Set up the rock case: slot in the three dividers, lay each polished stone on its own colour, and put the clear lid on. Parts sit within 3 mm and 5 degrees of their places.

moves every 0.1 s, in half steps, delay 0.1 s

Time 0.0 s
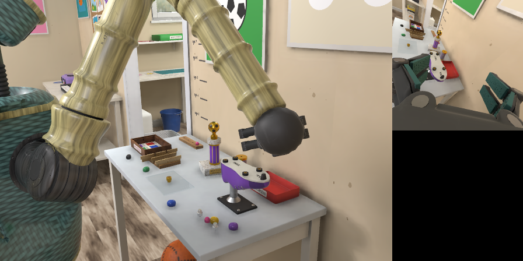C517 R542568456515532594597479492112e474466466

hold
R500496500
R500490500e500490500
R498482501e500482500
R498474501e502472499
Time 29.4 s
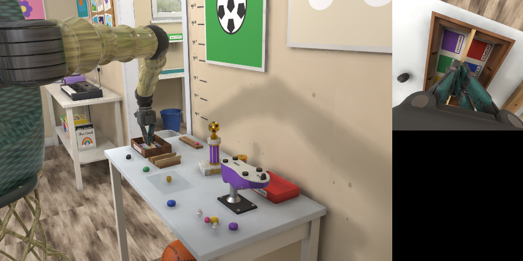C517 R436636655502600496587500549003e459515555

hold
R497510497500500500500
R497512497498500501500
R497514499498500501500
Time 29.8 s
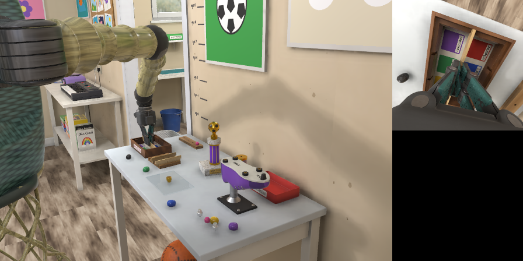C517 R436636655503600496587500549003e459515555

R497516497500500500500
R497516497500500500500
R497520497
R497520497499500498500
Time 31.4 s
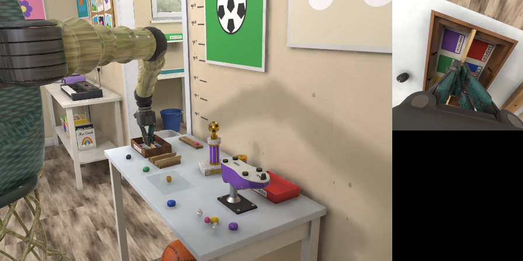C517 R436636655504600494587500550003e458516556

hold
R497508499
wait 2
R497510499497500499500
R497512499
R497514497497500497500
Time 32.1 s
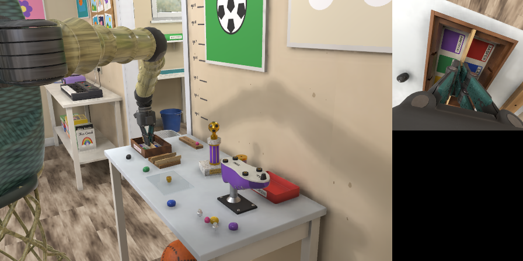C517 R436636655504600494587500549003e457517556

R497516497
R497518499495500498500
R497520499495500498500
hold
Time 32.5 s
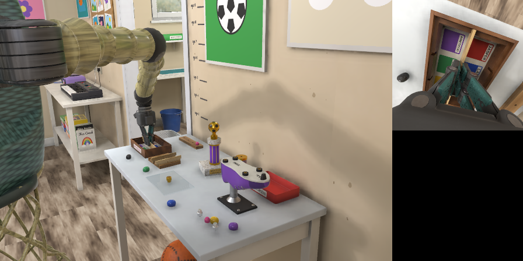C517 R436637655504600492587500549003e456518556

hold
R497514497
R494508496497498497500
R494508496497496499500
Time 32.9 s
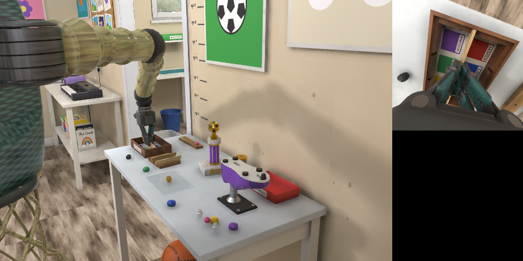C517 R436637655505600492587500549003e456518556

R493508494497494499500
R496508495499498498500
R497508499499502498500
R500508500498504501500
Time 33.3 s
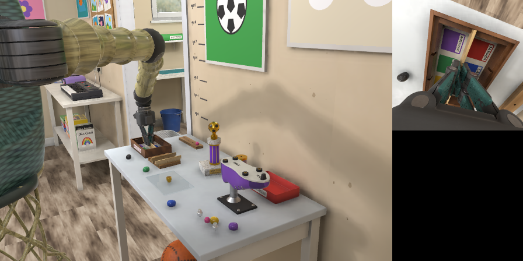C517 R436637655505600492587499550003e456517556

R503508501498506501500
R500508500499504498500
R497508497499500498500
R497508497499498498500
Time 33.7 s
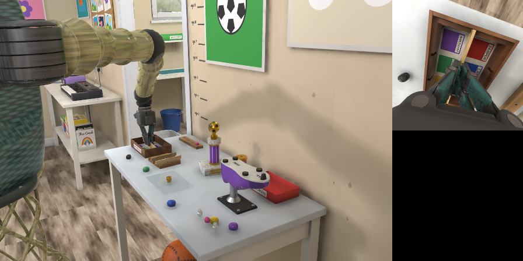C517 R436637655505599491587500549003e456518556

hold
hold
R497510497
R497512497497500499500
R497514497497500497500
